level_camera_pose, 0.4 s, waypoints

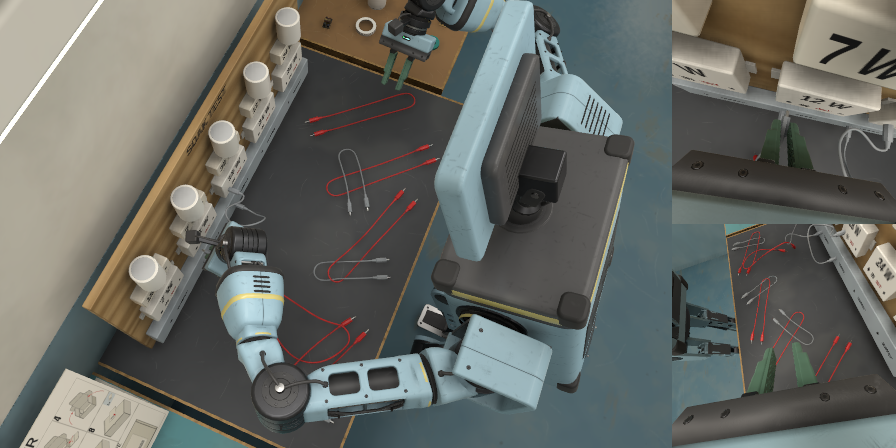R 144 1165 806, -28 78 -56, -89 0 45, 24. L -259 1281 429, -46 86 21, 39 -1 92, 11. Base. Camera 1446, 1 93 36, 100 -1 0
R536791451472578444411500545024 L435820357454586521539499592011 B500500500

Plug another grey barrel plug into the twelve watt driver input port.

L434820358454586521539499592000
